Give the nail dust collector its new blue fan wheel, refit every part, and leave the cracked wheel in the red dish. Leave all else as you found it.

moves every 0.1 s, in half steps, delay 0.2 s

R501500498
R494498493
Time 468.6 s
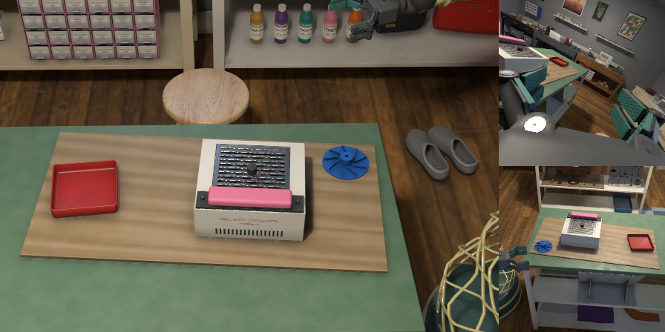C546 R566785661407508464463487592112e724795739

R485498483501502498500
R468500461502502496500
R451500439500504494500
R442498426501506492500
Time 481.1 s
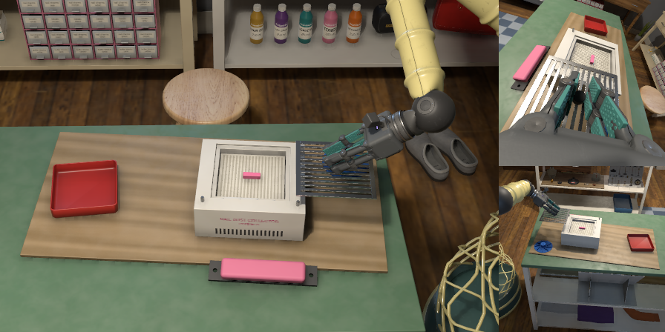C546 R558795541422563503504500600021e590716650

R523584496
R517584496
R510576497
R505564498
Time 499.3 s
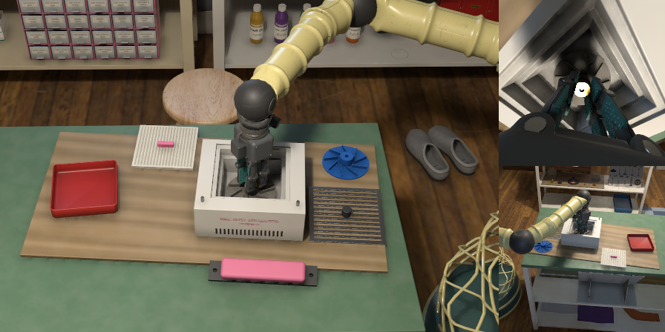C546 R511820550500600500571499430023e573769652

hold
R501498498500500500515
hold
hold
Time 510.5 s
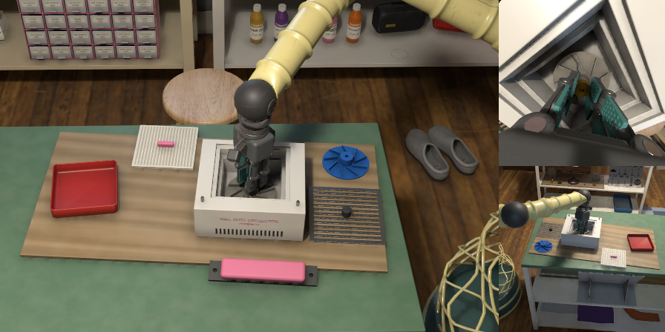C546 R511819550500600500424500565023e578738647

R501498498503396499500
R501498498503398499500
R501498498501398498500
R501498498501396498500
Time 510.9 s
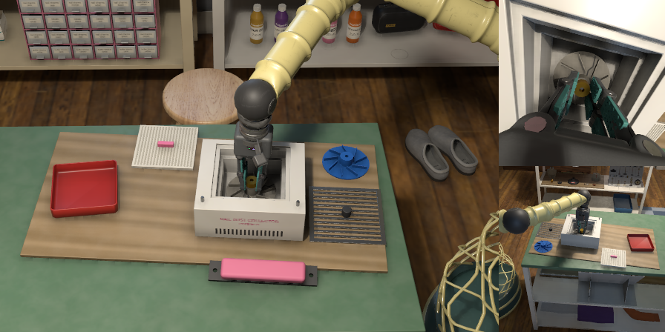C546 R511819550500600500400500490023e577743648

R501498498501398498500
R501498498501400498500
R501498498503400499500
R501498498503400499500e494528504
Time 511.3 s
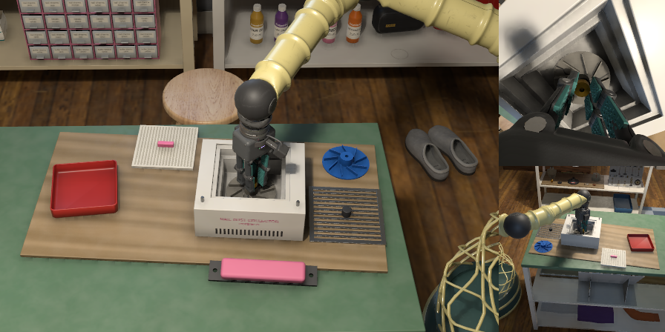C546 R511819550500600500444500417023e576748650

R501498498503402499500e491540505
R501498498501402498500
R501498498501402498500
R501498498502402501500
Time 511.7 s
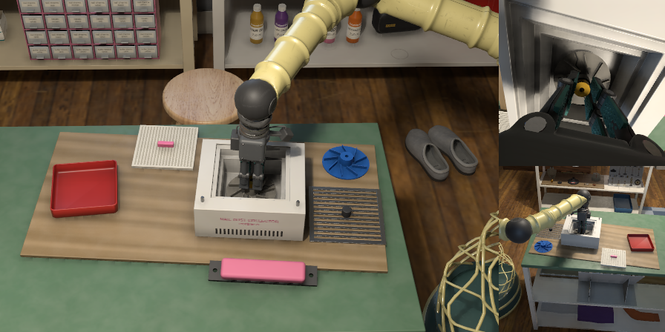C546 R511819550500600500508500400023e575755651

R501498498502406501500e495532502
R501498498502440501500
R501498498500478500500
hold
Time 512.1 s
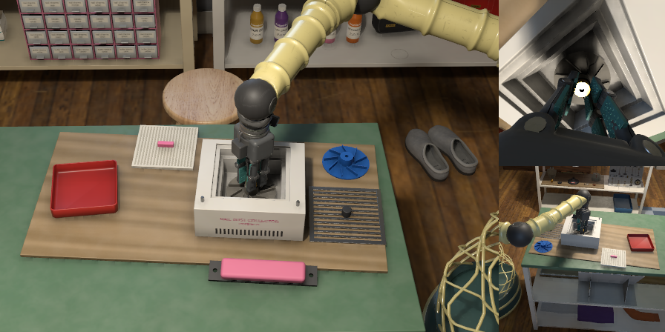C546 R511819550500600500572500431023e574760652

hold
R501498498500502500515
hold
hold
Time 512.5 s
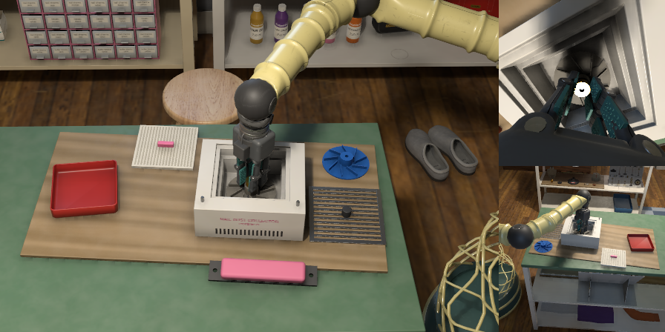C546 R511819550500600500574500432023e574760652

hold
R500500500500504500500
R500500500500538500500e503484499
R500500500500578500500e507458494
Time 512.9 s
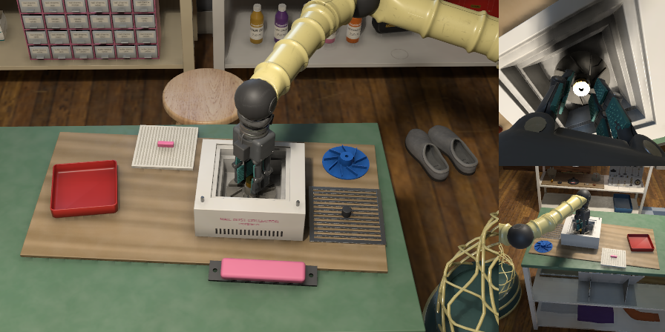C546 R511819550500600500573500431038e574760652

R500498500499596502500
R500498500497598501500
R500500500497598501500
R500500500498598499500
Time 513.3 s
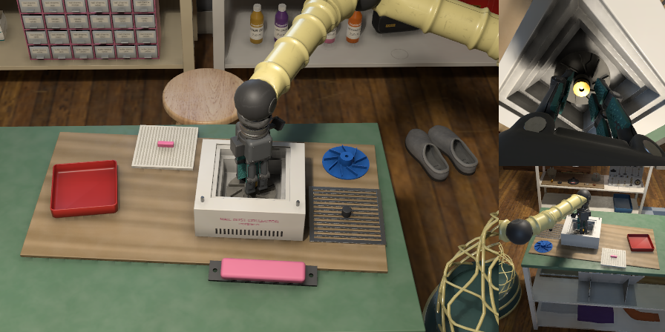C546 R511819550500600500514500401038e575753651

R501498498498598499500
R500500500500600500500
R502500501499598502500
R501498498499600502500
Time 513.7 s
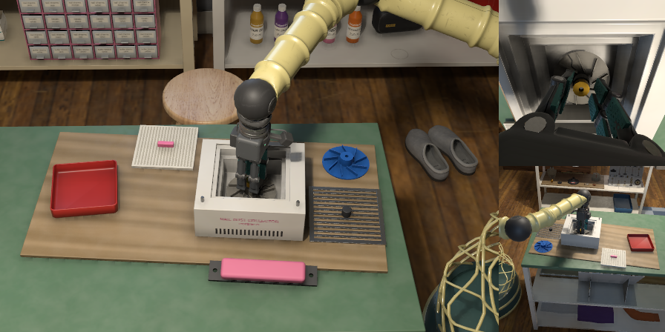C546 R510819550500600500442500419038e576749650

R501500498497602501500
R500500500497602501500
R500498500498602499500
R502498501498604499500
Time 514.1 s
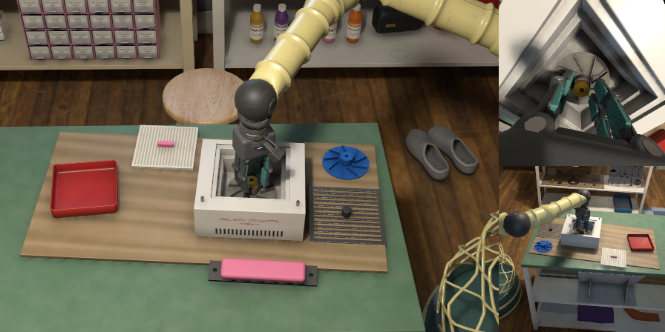C546 R510819550500600500404500474038e577744649

R500500500499604502500
R500500500499604502500
R500498500498602499500
R500498500498602499500
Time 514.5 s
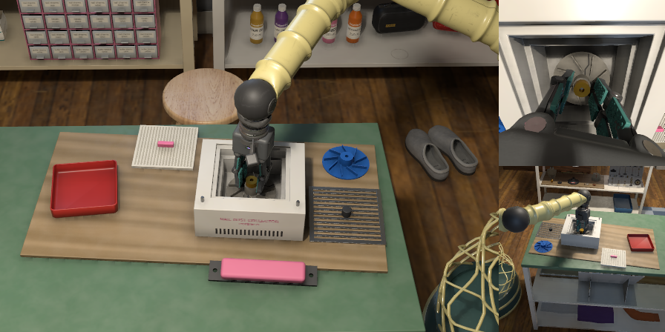C546 R511819550500600500419500559038e578738647

R500500500499602502500
R501498498499602502500
R503498499500604500500
R500500500499604502500
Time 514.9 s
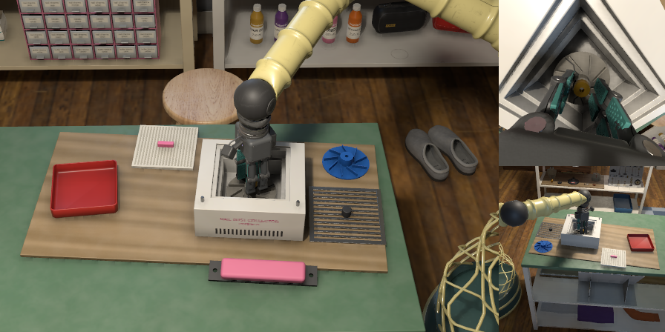C546 R510819550500600500476500597038e580731644

R500500500499604502500
R500498500497584501500
R500498500498542499500
hold
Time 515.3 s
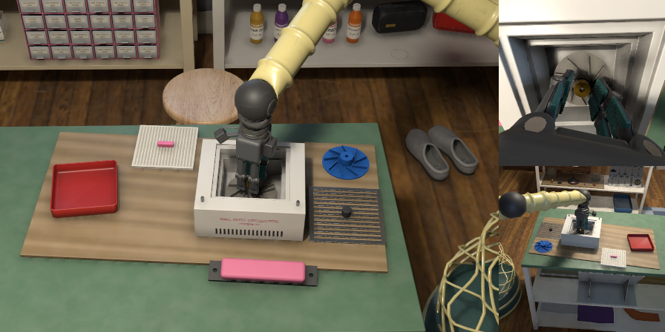C546 R511819550500600500551500586038e582724640

hold
R501500498502500501477
hold
hold
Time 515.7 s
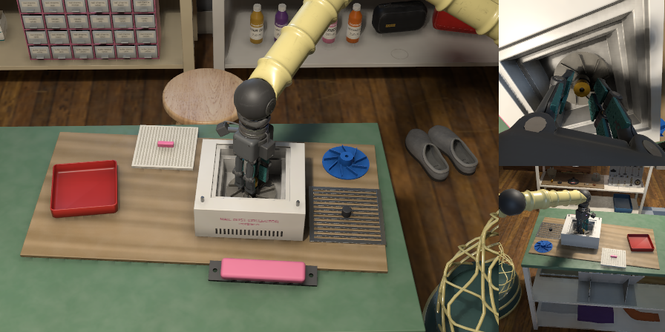C546 R510819550500600500560500580035e583724639

hold
R500500500500478500500
R500498500500438500500
R500498500500408500500
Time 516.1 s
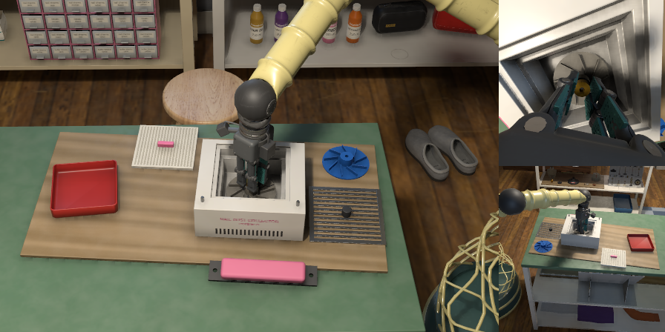C546 R511819550500600500555500584023e582724639

R500498500501398498500
R501498498501396498500
R501498498501396498500
R501498498503396499500
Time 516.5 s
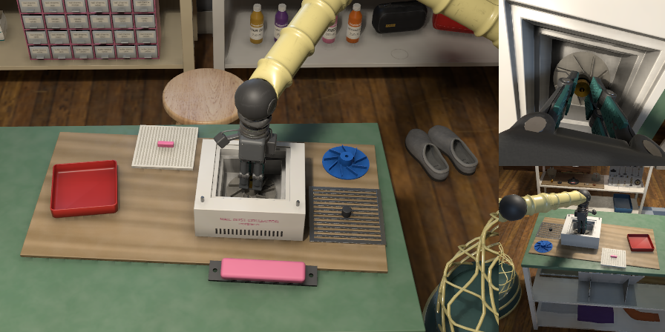C546 R511819550500600500493500600023e580732644

R501496498502396501500
R501496498500396500500
R501496498503396499500
R501496498503398499500
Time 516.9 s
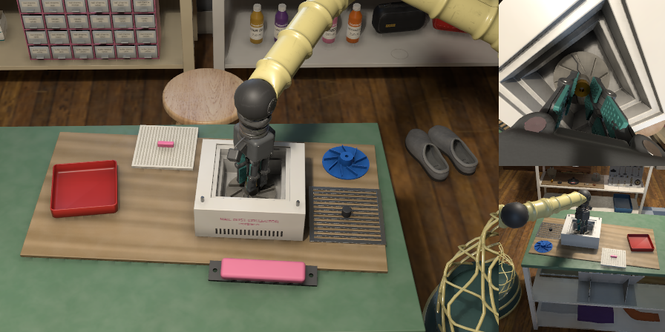C546 R511819550500600500424500564023e578738647

R501496498500396500500
R501496498500396500500
R501494498501396498500
R501494498501398498500
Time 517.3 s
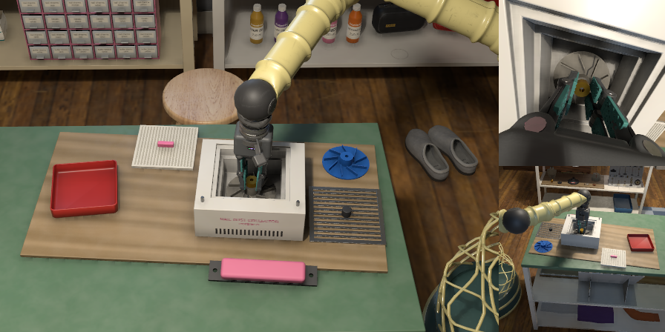C546 R511819550500600500400500490023e577744649

R501494498500398500500
R501494498500400500500
R501494498503402499500
R501494498503400499500
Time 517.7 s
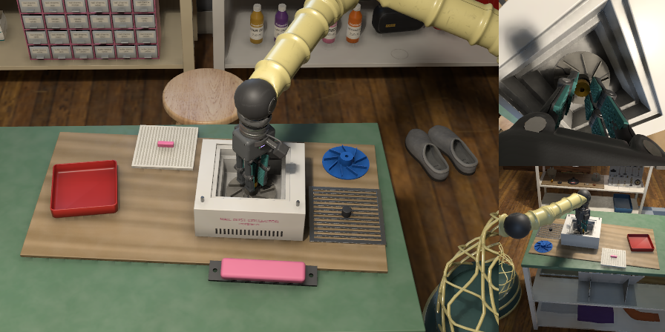C546 R511819550500600500444500417023e576748650

R501494498502402501500e493534506
R501494498502402501500
R501492498501400498500
R501492498501400498500e497520503
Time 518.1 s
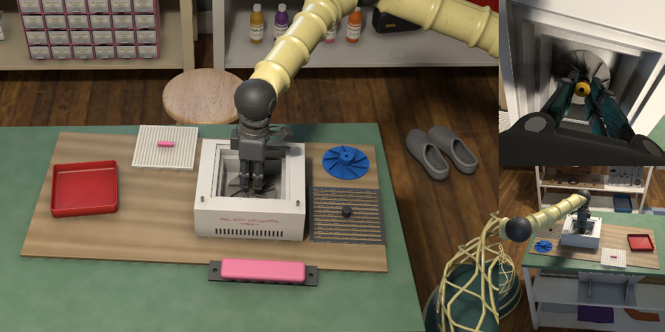C546 R511819550500600500507500400023e575754651

R500500500502406501500e494536504
R499502502502440501500
R500502500500478500500
hold
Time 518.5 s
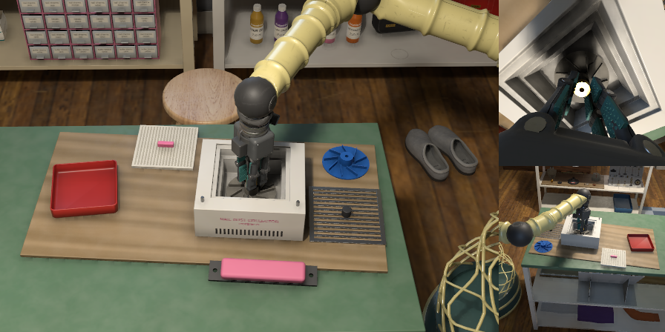C546 R510818550500600500572500431023e574760652

hold
R500494500
R503484499
R503470499
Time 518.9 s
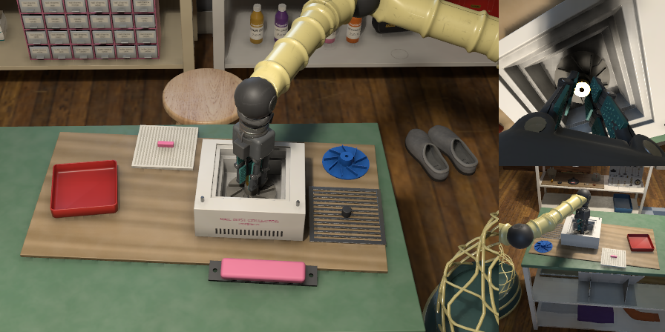C546 R510818550500600500573500432023e574760652

R500460504500502500500
R499450517500508500500
R498444536500514500500
R499448560500520500500
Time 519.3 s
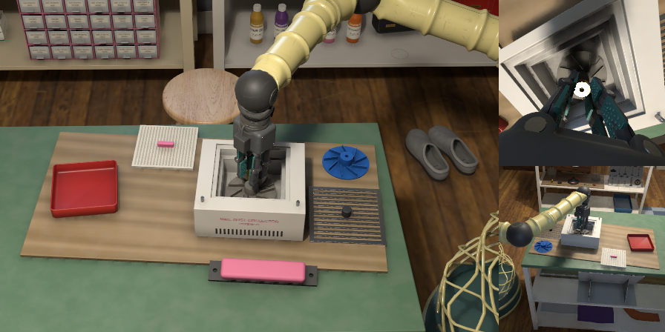C546 R511811551500600500572500431023e575755653

R500460580501526498500e526486558
R496476594501528498500e529496566
R496494595500530500500e532500569
R498518590500532500500e528510563
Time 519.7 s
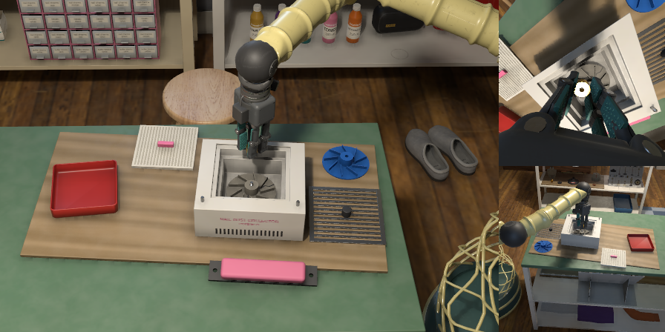C546 R510801568500600500558500418023e581752665

R499540582500530500500
R496562568500530500500
R498570553500528500500
R498572536501522498500
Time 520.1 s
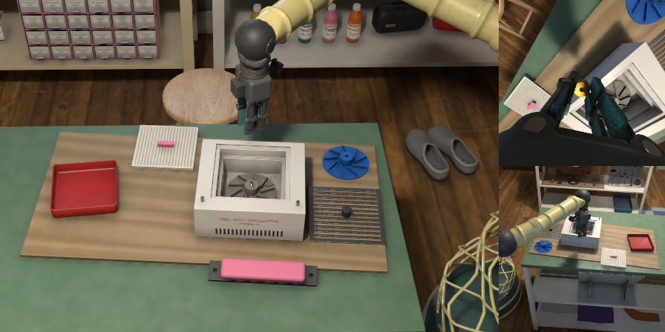C546 R510809586500600499536500407023e587756678

R499568523500518500500
R500560515502516501500
R501550507500512500500
R499540502500506500500
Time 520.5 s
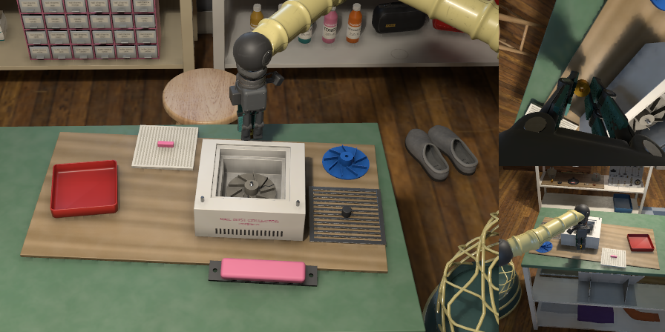C546 R509824593500600500522500402023e588762683

R498532499e500520504
R501520498500502500500e499516502
R501512498
R500504500
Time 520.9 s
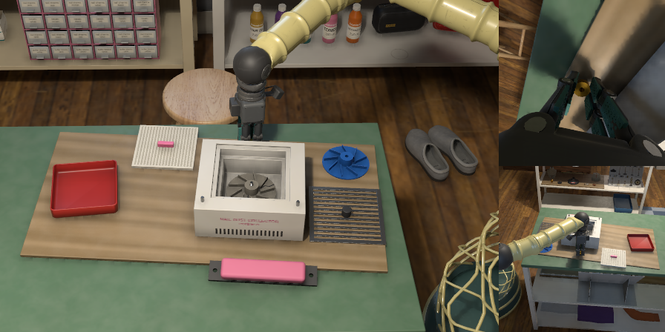C546 R509832593501600500519500402023e588766683

hold
hold
R500500500500500500519
hold
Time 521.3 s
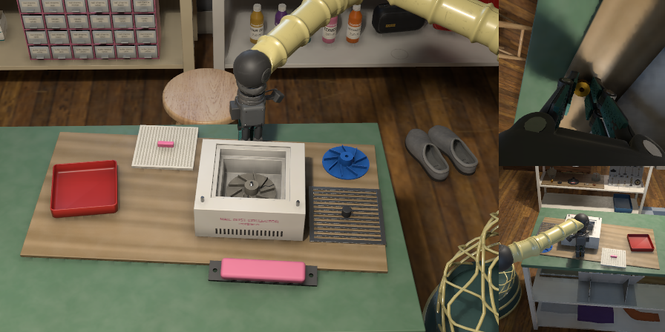C546 R509832593500600500518500402023e588766683

hold
hold
R501492498
R501480498
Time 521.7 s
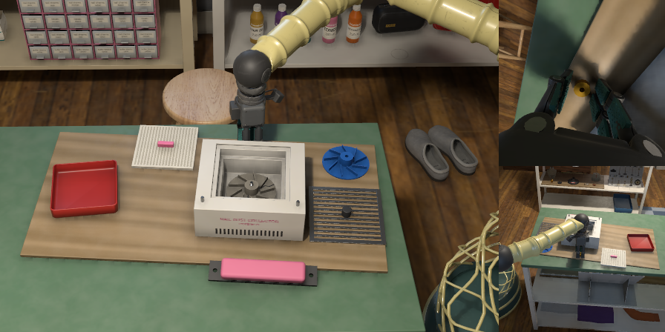C546 R509832593500600500518500402042e588766683

R501460498500498500500
R502436496500496500500
R501418492500492500514
R502410484500488500500
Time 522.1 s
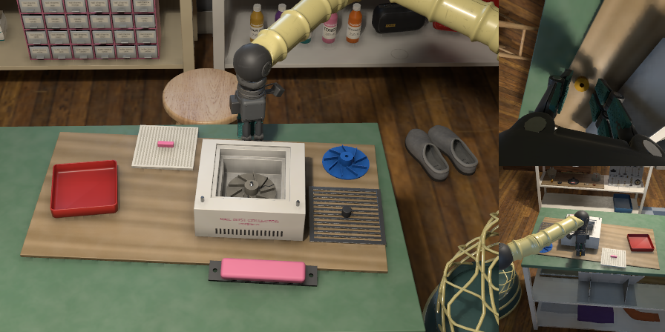C546 R509824593500600500520500402042e589762683

R502422475500488500500e493470480
R502444468502490501500
R502474458500490500500
R501490440500490500500
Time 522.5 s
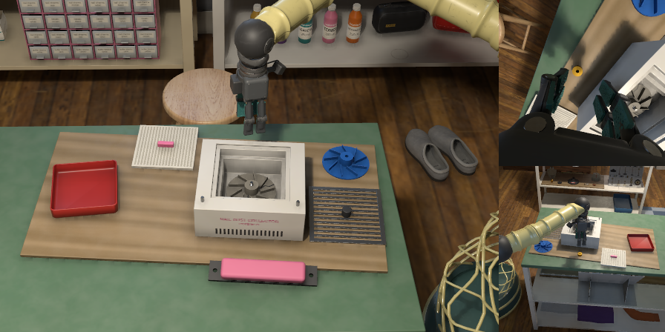C546 R510806587500600500529500404056e588755679

R502498421500488500500
R504500405500484500500
R503502402500484500500
R502506406500486500500
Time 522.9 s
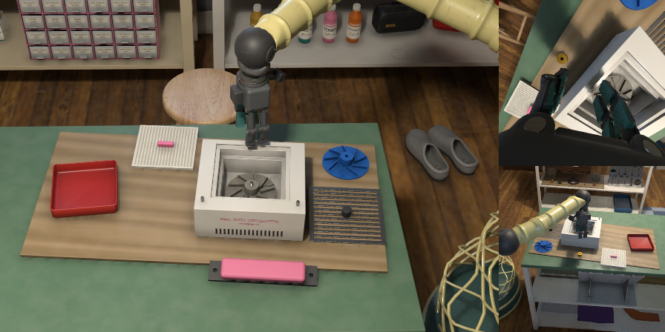C546 R510806568500600500539500408056e582753668

R503520415500486500500e472514437
R504534432500488500500
R503542456500492500500
R500534478499496502500
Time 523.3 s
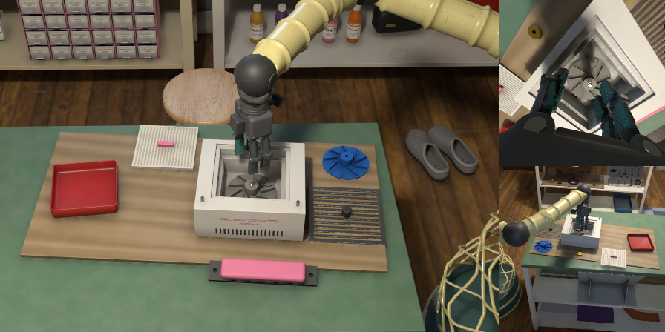C546 R511811552501600500548500412056e576755653

R501520492
R500508500
hold
R500500500
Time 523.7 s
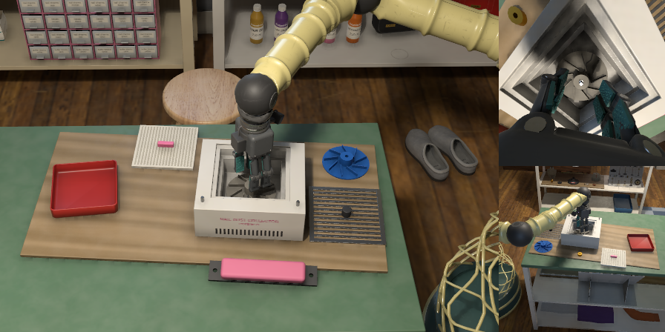C546 R511815550500600500549500413056e574757652

hold
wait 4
R500510500500500500492
R500522500
R500530500
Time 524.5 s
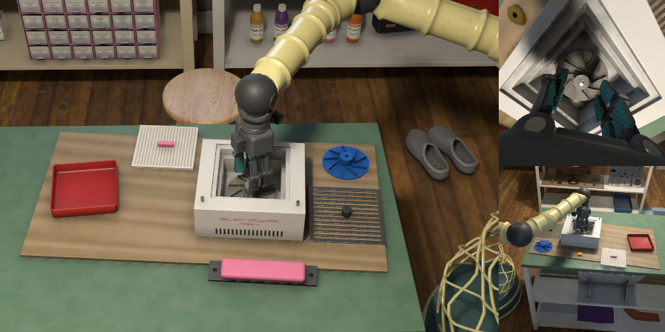C546 R511816550500600500549500413053e574758652

R500528500
R500522500
R500514500
hold
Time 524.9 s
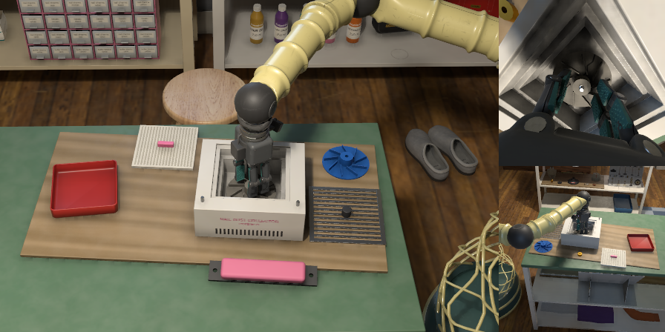C546 R511822550500600500549500413048e574761652

hold
R500500500500500500470
R500500500
hold
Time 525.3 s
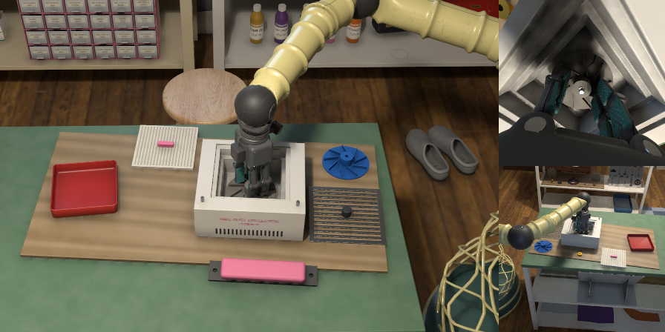C546 R511823550500600500549500413045e574761652

hold
hold
hold
R500492500
R500484500
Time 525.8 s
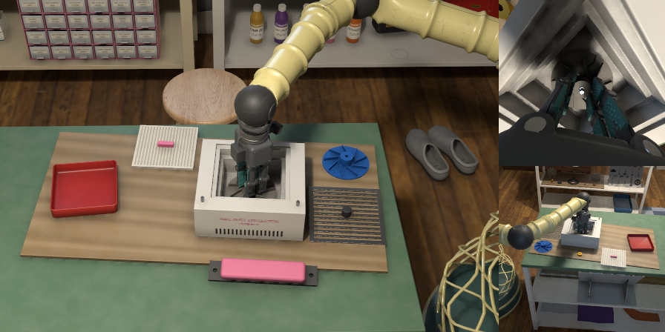C546 R511823550500600500549500413028e574761652

R501472498
R501460498
R500444500500502500500
R496434500500504500500
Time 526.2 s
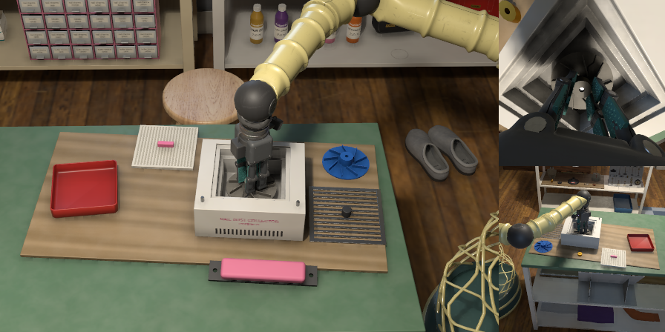C546 R510817550500600500549500413028e574758652

R478430500500512500500
R459432500500520500500
R436442502501524498500
R419454502500528500500e489486443
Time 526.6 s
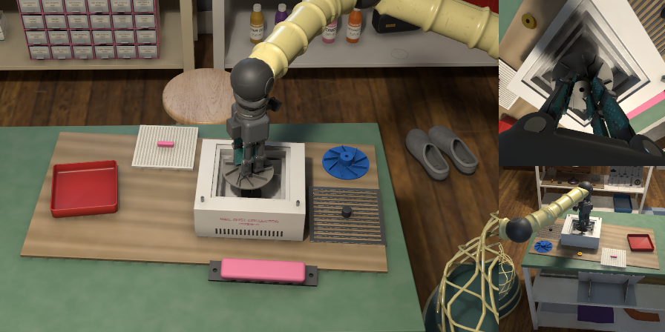C546 R505803550500600500541500409028e575751648

R415474502501526503500e486498440
R423490503501520503500
R447504502501512503500
R471512501501508503500
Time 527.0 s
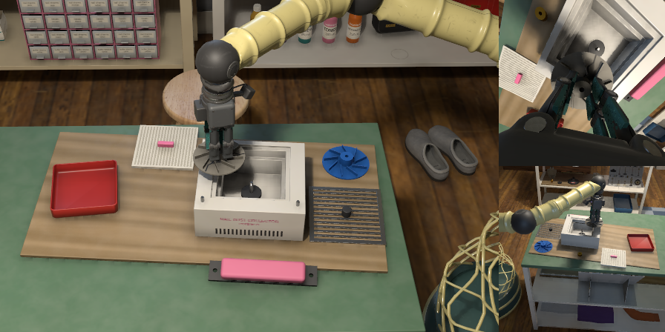C546 R486796551501600500522499402028e572749635

R489510500
hold
R500500500
hold
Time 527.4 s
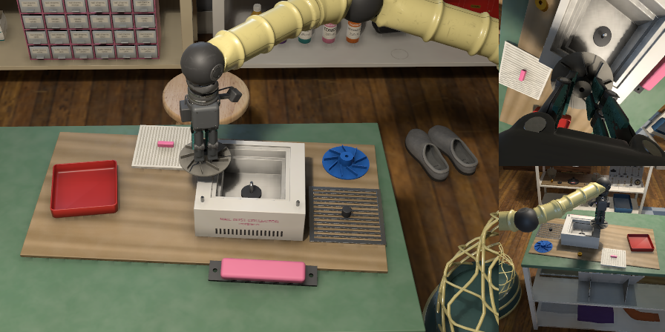C546 R484798551500600500519500402028e571750633

hold
R501500503
R500498504 B500500502
R500498504 B501500504
R502500505 B501500505
